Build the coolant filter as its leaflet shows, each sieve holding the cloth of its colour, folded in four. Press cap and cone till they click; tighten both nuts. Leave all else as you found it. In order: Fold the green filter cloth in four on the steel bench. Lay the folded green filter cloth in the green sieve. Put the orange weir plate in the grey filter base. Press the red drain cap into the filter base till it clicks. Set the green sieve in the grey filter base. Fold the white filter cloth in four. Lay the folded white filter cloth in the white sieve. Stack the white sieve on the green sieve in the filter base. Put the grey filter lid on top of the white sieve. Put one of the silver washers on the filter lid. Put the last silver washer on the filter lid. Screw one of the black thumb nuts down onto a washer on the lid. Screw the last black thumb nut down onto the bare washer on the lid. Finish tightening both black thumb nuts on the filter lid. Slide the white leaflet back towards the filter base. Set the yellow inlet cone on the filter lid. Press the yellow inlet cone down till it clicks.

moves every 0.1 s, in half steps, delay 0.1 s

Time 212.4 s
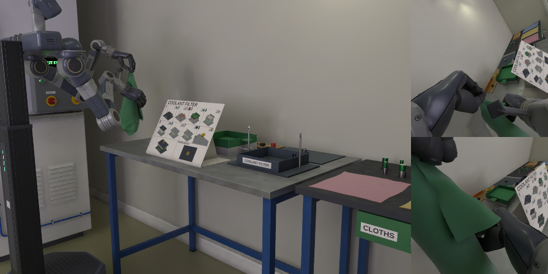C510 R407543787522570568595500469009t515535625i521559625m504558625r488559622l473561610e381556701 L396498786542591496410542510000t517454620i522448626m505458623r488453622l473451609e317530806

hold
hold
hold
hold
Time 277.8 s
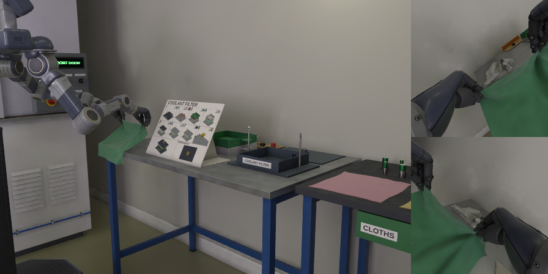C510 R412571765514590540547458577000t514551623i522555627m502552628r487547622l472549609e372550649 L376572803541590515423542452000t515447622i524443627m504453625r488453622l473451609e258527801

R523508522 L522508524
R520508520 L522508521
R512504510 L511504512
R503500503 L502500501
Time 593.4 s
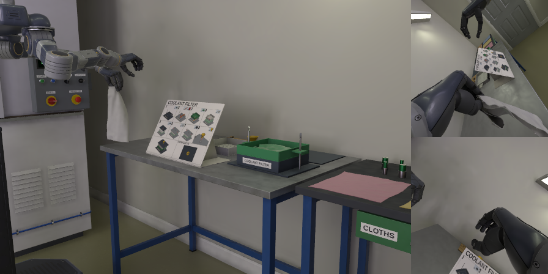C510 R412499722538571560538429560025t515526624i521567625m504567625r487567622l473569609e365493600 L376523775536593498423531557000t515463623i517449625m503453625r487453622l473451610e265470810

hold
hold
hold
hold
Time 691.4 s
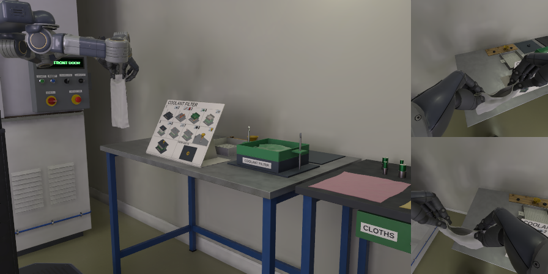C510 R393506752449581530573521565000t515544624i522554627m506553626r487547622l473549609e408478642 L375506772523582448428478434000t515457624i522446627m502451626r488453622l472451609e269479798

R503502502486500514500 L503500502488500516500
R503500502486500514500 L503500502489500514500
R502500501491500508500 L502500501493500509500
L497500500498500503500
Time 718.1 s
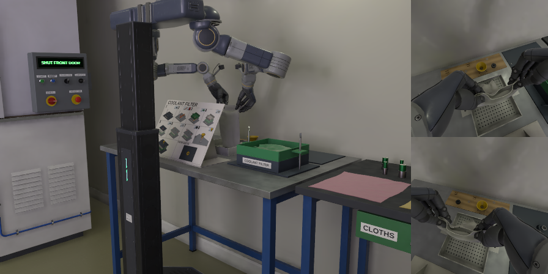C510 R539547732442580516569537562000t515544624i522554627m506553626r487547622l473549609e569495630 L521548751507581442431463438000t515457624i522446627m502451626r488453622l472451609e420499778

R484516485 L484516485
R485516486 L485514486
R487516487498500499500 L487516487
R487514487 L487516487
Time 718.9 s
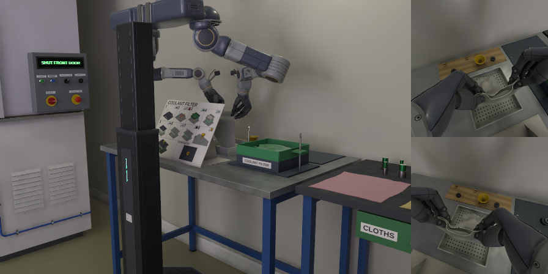C510 R533555727443581515569537562000t515544624i522554627m506553626r487547622l473549609e567499626 L516555746507582443431463438000t515457624i522446627m502451626r488453622l472451609e416503776

R487516487 L487516487e492504497
R485514486498500499500 L485516486
R485516486e498502499 L484516488
R485516486 L484516488
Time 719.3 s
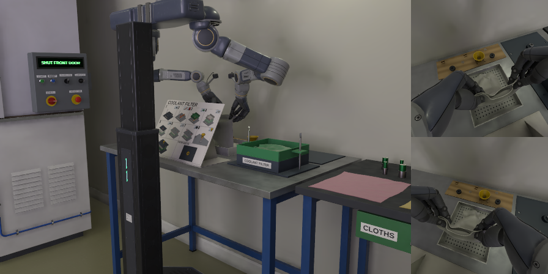C510 R530558724443581514569538562000t515544624i522554627m506553626r487547622l473549609e566501625 L513558744506582443431463438000t515457624i522446627m502451626r488453622l472451609e414505774

R487516487 L487516487502500501500
R487516487498500499500 L487516487
R487516487 L487514487
R487514487 L487514487
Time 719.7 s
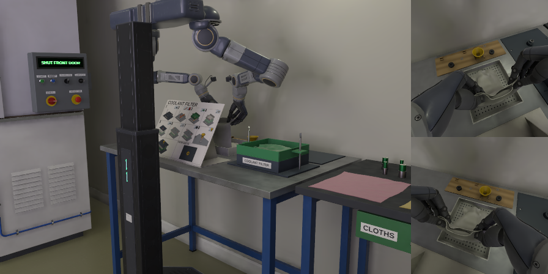C510 R528562722444582513569538562000t515544624i522554627m506553626r487547622l473549609e565503624 L510562741506582444431463438000t515457624i522446627m502451626r488453622l472451609e412507773

R491508493 L491508493
R495502496 L495502496
hold
hold
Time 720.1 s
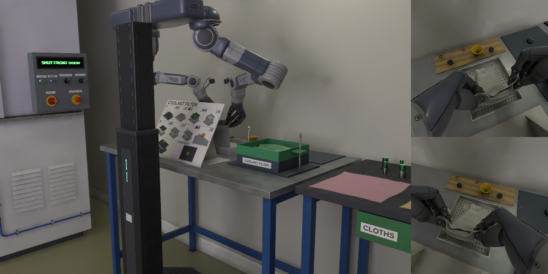C510 R526564721444582513569538562000t515544624i522554627m506553626r487547622l473549609e564504623 L509564740506582444431463438000t515457624i522446627m502451626r488453622l472451609e410508771

hold
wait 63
R493500492 L492502494
R487502487 L486504489
R484504485 L483502487
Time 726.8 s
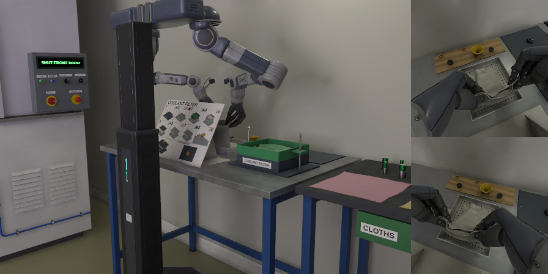C510 R525564720444582513569538562000t515544624i522554627m506553626r487547622l473549609e563505623 L508565739506582444431463438000t515457624i522446627m502451626r488453622l472451609e409508771

R485504486 L484502485
R485504486 L485504486
R485504486 L484504488
R485504486e500500497 L484504488
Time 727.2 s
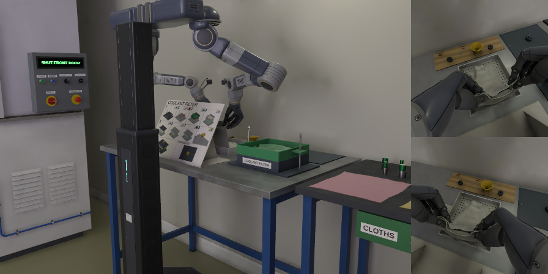C510 R522565717444582513569538561000t515544624i522554627m506553626r487547622l473549609e562506621 L505565736506583444431463438000t515457624i522446627m502451626r488453622l472451609e407509770

R485504486 L484504488
R485502486 L483504487e493496499
R484502485 L484502488
R485504486 L484502488
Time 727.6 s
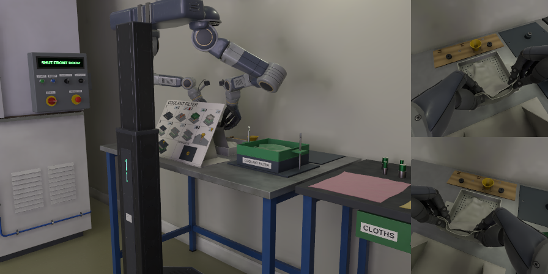C510 R519566715444582513569538562000t515544624i522554627m506553626r487547622l473549609e561507619 L501567734506582444431463438000t515457624i522446627m502451626r488453622l472451609e404509768

R487504487 L484504488
R492502491
hold
L498498499
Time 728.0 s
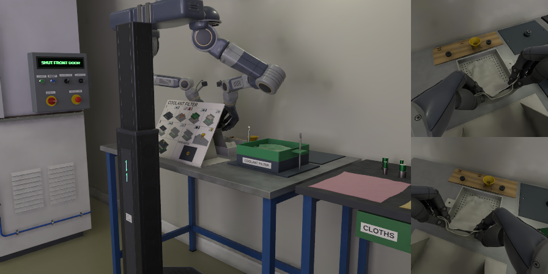C510 R516567713444582513569538562000t515544624i522554627m506553626r487547622l473549609e561508618 L499567732506582444431463438000t515457624i522446627m502451626r488453622l472451609e402509767

hold
hold
hold
hold
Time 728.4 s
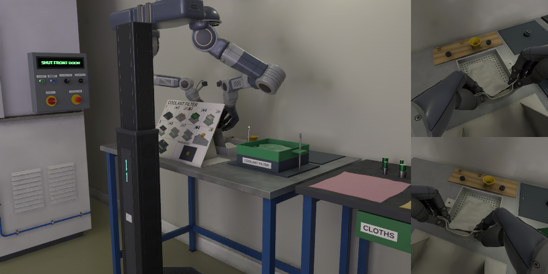C510 R517567713444582513569538562000t515544624i522554627m506553626r487547622l473549609e561508618 L499567732506582444431463438000t515457624i522446627m502451626r488453622l472451609e402509767

hold
hold
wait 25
R505500504 L505500504
R511502509 L513502510
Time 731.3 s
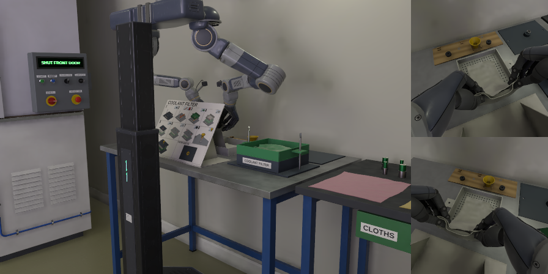C510 R517567713444582513569538562000t515544624i522554627m506553626r487547622l473549609e561508618 L499567732506582444431463438000t515457624i522446627m502451626r488453622l472451609e402509767

R514502511 L516502512
R516502512 L514502511
R514502511 L514502511
R513500510 L513502513
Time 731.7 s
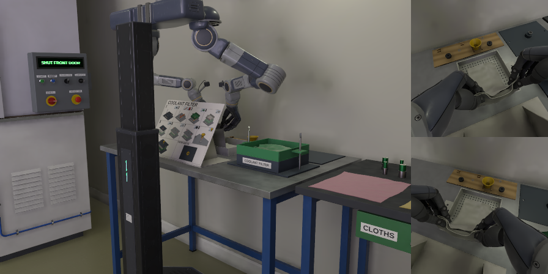C510 R520568716444582513569538562000t515544624i522554627m506553626r487547622l473549609e561508620 L503568735505582444431462438000t515457624i522446627m502451626r488453622l472451609e406510769

R514500511 L513502513
R514502511e507490513 L514502511
R516506512 L514506511
R515510514 L516508512
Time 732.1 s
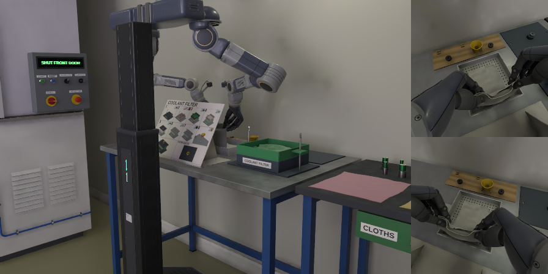C510 R523568718444582513569538562000t515544624i522554627m506553626r487547622l473549609e562507622 L506569737505582444431462438000t515457624i522446627m502451626r488453622l472451609e408510769

R515510514500500497500 L515510514502500501500
R515510514 L515510514
R516510512498498499500 L516510512
R516510512 L516510512
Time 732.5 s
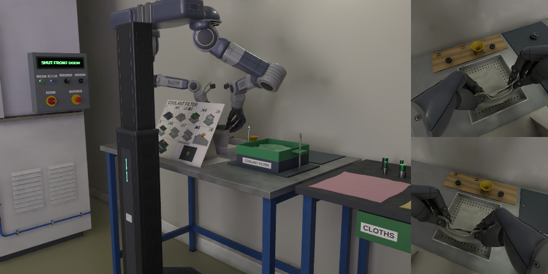C510 R527571722445582513569537562000t515544624i522554627m506553626r487547622l473549609e563507625 L509571741505583444431462438000t515457624i522446627m502451626r488453622l472451609e411510770

R515510514 L516510512502502501500
R515510514 L515510514e521494509
R514512511500500497500 L513512513503500500500e518496506
R513514510 L511514511
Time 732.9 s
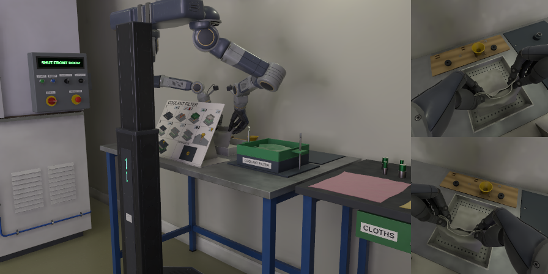C510 R530573725445582512569538562000t515544624i522554627m506553626r487547622l473549609e563506628 L513573744504583445431462439000t515457624i522446627m502451626r488453622l472451609e415510771

R510514510501500498500 L510514510503500500500
R510514510502500497500 L511514509
R513514510 L511514509502500497500
R510514510500500497500e502498517 L511516511502500497500
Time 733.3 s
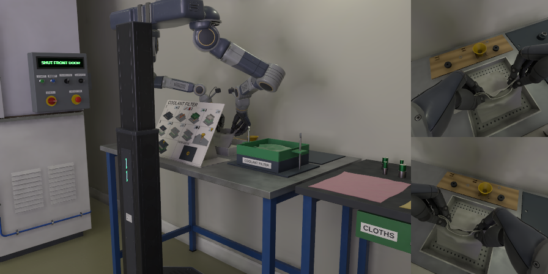C510 R533577728446583512570536562000t515545624i522554627m506553626r487547622l473549609e563507630 L516577747504584446431463438000t515457624i522446627m502451626r488453622l472451609e418511771

R510516510500500497500e502498517 L511516511503500500500
R510516510 L511514509503500500500
R511516509502500497500 L509516507504500498500
R508520506501500496500 L508520506
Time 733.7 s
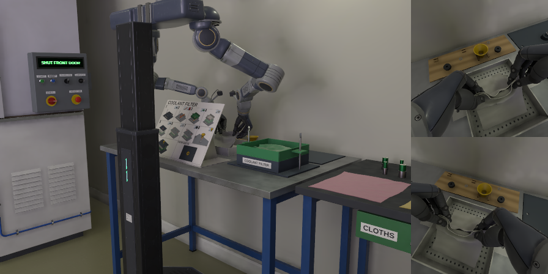C510 R536580731447584512570535562000t515544624i522554627m506553626r487547622l473549609e563508633 L519581749505585447430465438000t515457624i522446627m502451626r488453622l472451609e421512771

R506520505501500496500 L508520506502500497500
R507520508 L507520508502500497500
R509520507501500496500 L508520506502500497500
R508518506 L508520506
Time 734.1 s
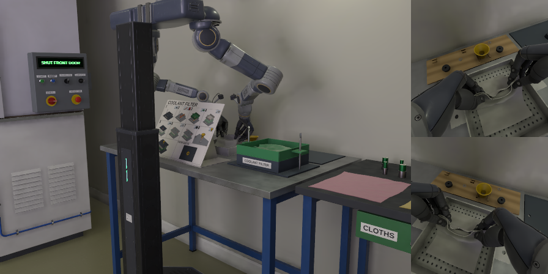C510 R538585732450585513571532563000t515544624i522554627m506553626r487547622l473549609e561510635 L521585751506586449429468437000t515457624i522446627m502451626r488453622l472451609e422514770

R503510502501500498500
R500504500
hold
hold
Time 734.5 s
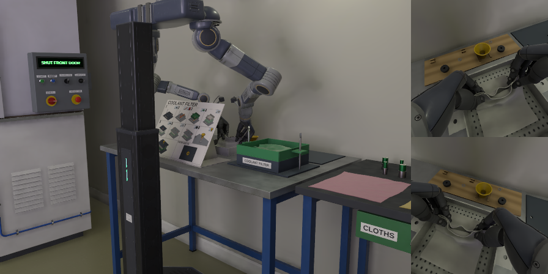C510 R539588734451586513571531563000t515544624i522554627m506553626r487547622l473549609e560511636 L523588752507586449429469437000t515457624i522446627m502451626r488453622l472451609e424515769

L498500499
hold
hold
hold
hold
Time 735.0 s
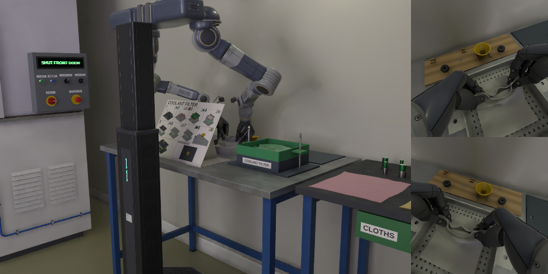C510 R539588734451586513571531563000t515544624i522554627m506553626r487547622l473549609e560511636 L522588752507586449429469437000t515457624i522446627m502451626r488453622l472451609e424515769

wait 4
Rt505536478i497475488m499487493r500502500l499501500 Lt506462477i497525488m503511493r499498500l500498500
Rt502516491i498490494m499498496r500508500l498508501 Lt503483491i498509496m502499497r499492500l499492501
Rt500492500i499506499m499508499r500513500l500512501 Lt500507499i499492500m501489499r498485500l499486501
Rt501484501i500513500m501512499r500515500l500513500 Lt500515500i500489499m501487499r500485500l500486500
Rt501481502i500510499m501511500 Lt500518501i500490498m502485500r501489500
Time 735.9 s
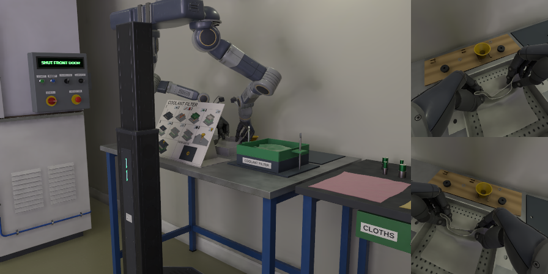C510 R539588734451586513571531563000t514543623i521558626m504557625r487557622l472558610e560511636 L522588752507586449429469437000t515457623i521442627m503445625r486443622l471441610e424515769

Rt500487501i500507499m501506500r500506500l500506499 Lt500513501m501491500l501494499
Rt500496500i500500499l500504500 Lt500504501i500498500m501496501
Rt500501500m500499500l500503500 Li500501500r500499500
Lt500498500m500501500
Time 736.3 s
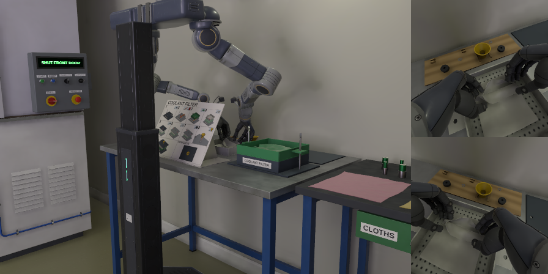C510 R539588734451586513571531563023t515527624i521566625m505566625r487565622l472566609e560511636 L522588752507586449429469437024t515473624i521434625m504434625r488435622l472433609e424515769

Li500501500m500501500
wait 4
L500498497
hold
hold
R501498498 L500498500
R506490502 L504492505
R512484507e510482510 L509486512e511486511
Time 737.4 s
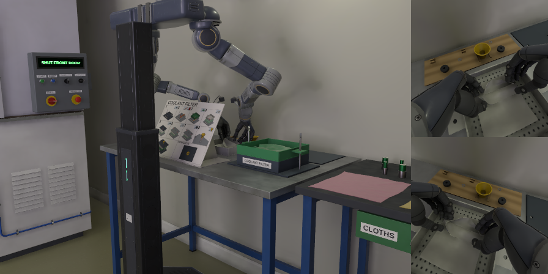C510 R539588734451586513571531563021t515529625i521565625m504565625r487565622l472567609e560511636 L523588752507586449429469437021t515471624i521435625m504435625r488435622l472433609e424515769

R515482509 L512482514e515482514
R518482509 L512480517501500498500
R516478505502500497500 L507478513502500497500
R513476500504500495500 L501476511505500496500
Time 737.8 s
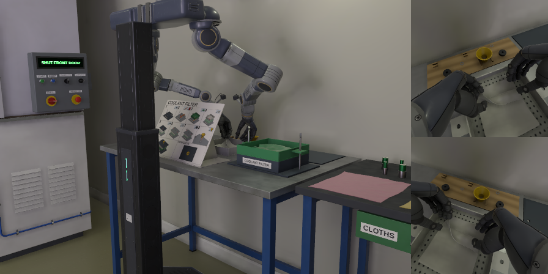C510 R543585736451586513571531563021t515529625i521565625m504565625r487565622l472567609e562507638 L525585756507586449429469437021t515471624i521435625m504435625r488435622l472433609e426512771

R510476497504500495500 L500476510505500496500
R508476499504500495500 L500476510504500495500
R511476499504500495500 L500476510504500495500
R511476499504500495500 L501476508504500495500
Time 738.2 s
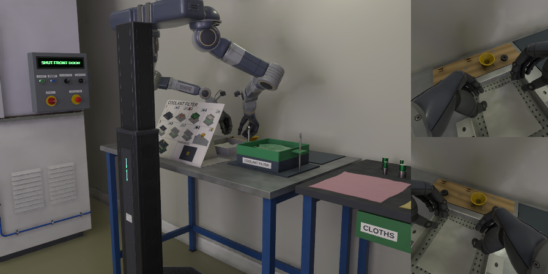C510 R546580736454587515572527564021t515529625i521565625m504565625r487565622l472567609e564506636 L526580758510587452428473436021t515471624i521435625m504435625r488435622l472433609e424511772

R507476498505500494500 L498476506505500494500
R502474494508500493500e505492486 L495474504508500493500
R500472490506500492500 L492472501508500493500
R500472490506500492500 L492472501508500493500e485492503
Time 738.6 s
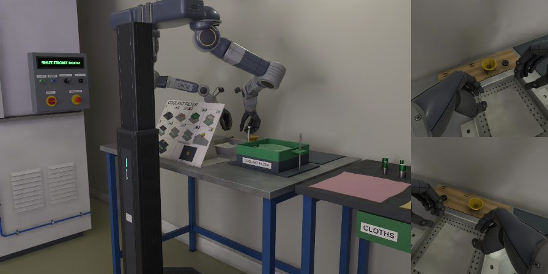C510 R548574736458589519573521565021t515529625i521565625m504565625r487565622l472567609e565504633 L526575761514589456427479435021t515471624i521435625m504435625r488435622l472433609e421510773

R502474491506500492500 L492474501508500493500e485492503
R501474493506498492500 L492474501508500493500e484494501
R501474493506498492500 L493474502508500493500
R501476493506500492500 L494476501508500493500
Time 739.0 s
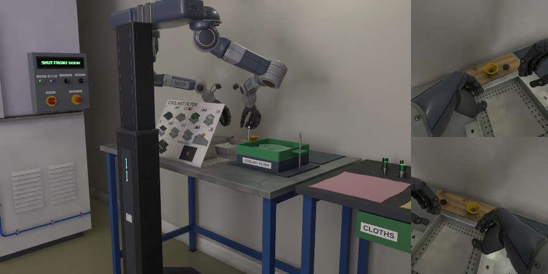C510 R549568734464590523574513566021t515529625i521565625m504565625r487565622l472567609e565503629 L524569761519590461426487434021t515471624i521435625m504435625r488435622l472433609e417509773

R499486494 L496484499
R498494496501500498500
hold
hold
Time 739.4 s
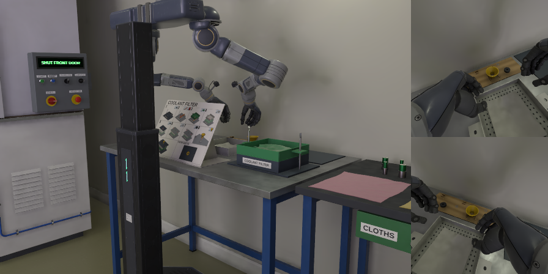C510 R549565734467591525574508566021t515529625i521565625m504565625r487565622l472567609e565504627 L524565762521591464426491433021t515471624i521435625m504435625r488435622l472433609e415509772

hold
hold
R498504496501486496500t500496500i500504500m500504500r500504500l500504500 L496504499504516498500t500505500i500496500m500496500r500496500l500496500
R499508494502470491500 L494508501508530496500
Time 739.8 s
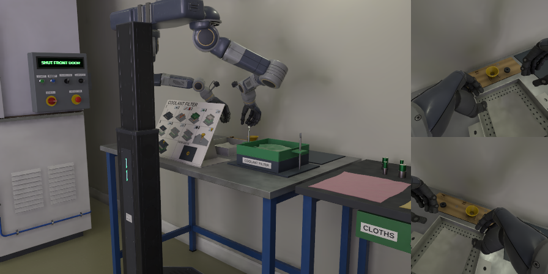C510 R549565734467591525574509566021t515529625i521565625m504565625r487565622l472567609e565504627 L524566762521591464426491433021t515471624i521435625m504435625r488435622l472433609e415509772

R504510495501466488500 L494510501510534497500t500504500
R504510495501466488500e522452514 L496510499510534497500
R502510494502466491500 L494508501510534497500
R499508494502466491500 L493508502510532497500e518456522
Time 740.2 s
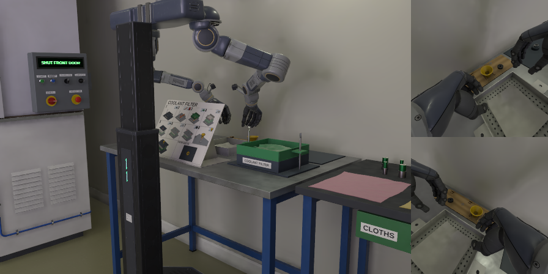C510 R550568733469593518557503582029t515525625i521569625m504568625r487569622l472571609e568496628 L523568762514593466412497453029t515475624i521431625m504431625r488431622l472429609e416501777

R499508494502466491500 L494510501510532497500e521462519
R499510494502466491500 L494510501511532496500e519476512
R502508494502470491500e510436546 L494508501510530497500
R502506494502474491500e503456538 L494506501508526499500
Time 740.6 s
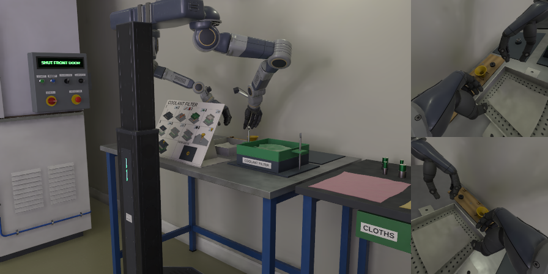C510 R550570732471595511533499594029t515525625i521569625m504569625r487569622l472571609e572482635 L522570763509595471403501476029t515475624i521431625m504431625r488431622l472429609e419494780

R501506496502476491500 L496506499507526498500
R499506494501472488500 L496508499508530496500
R496510492500466490500 L494508498511532496500
R499510492502464491500 L494508498510534497500
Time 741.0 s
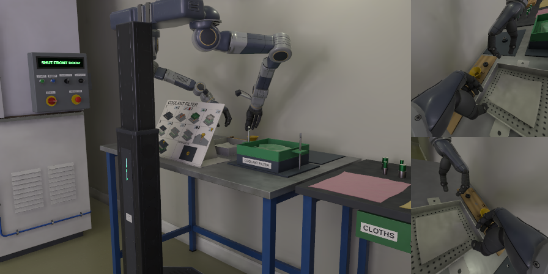C510 R551572731477597507513496599029t515525625i521569625m504569625r487569622l472571609e573479638 L521572764504597475400504497029t515475624i521431625m504431625r488431622l472429609e420496779

R501508493503464490500 L494508501510534497500
R499508494503466490500e488540493 L494510501511534499500e515512497
R499510494503466490500e490530503 L494510501512534497500e518508499
R499510494501464488500 L494510501510534497500e520510498
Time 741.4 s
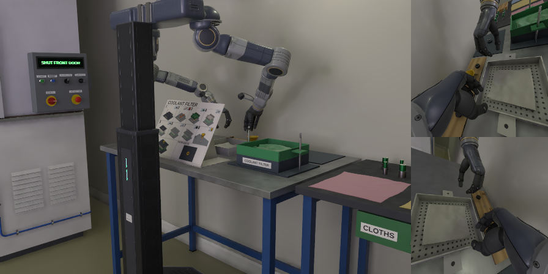C510 R552574729482598503487495599029t515525625i521569625m504569625r487569622l472571609e570493633 L520575765501598482403505523029t515475624i521431625m504431625r488431622l472429609e421501778

R501510493501464488500 L493510499510534497500e520510498
R501510493503466490500 L493510499510534497500e520506498
R501510493502466491500 L493510499510532497500
R501510493500466490500 L494508501510532497500
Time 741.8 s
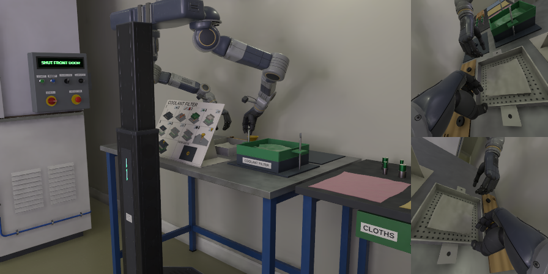C510 R552577728491600500458496590029t515525625i521569625m504569625r487569622l472571609e567498635 L518577765499600490414504550029t515475624i521431625m504431625r488431622l472429609e426503777

R501510493501466488500 L493510499510534497500
R499510494501466488500 L493510499512534497500
R499508494502470491500 L496508499510528497500
R499504494501484496500 L497504500506516499500
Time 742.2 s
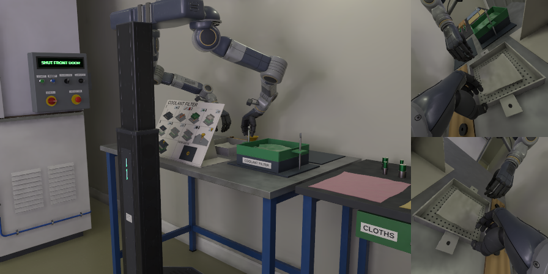C510 R553579727498600500438499578029t515525625i521569625m504569625r487569622l472571609e567500638 L517580766500600498427501569029t515475624i521431625m504431625r488431622l472429609e429504777

L497500498
L497498498500500500500
L498498499
hold
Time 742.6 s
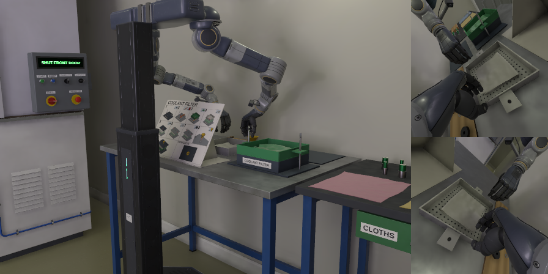C510 R553580727500600500432500574029t515525625i521569625m504569625r487569622l472571609e566500639 L517580766500600500432500574029t515475624i521431625m504431625r488431622l472429609e430504777

R500504500 L498504499
R500520500 L498520499e510506497
R498536499e490516513 L500536497e513514493
R497540498 L498542499e515520487
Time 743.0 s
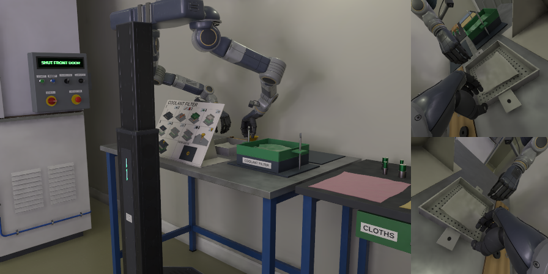C510 R553582727500600500432500574029t515525625i521569625m504569625r487569622l472571609e566501639 L517582766500600500432500574029t515475624i521431625m504431625r488431622l472429609e431504776

R497538498 L497538498e515520487
R498532499 L497530498
R498526499 L498526496
R497522498 L500524497
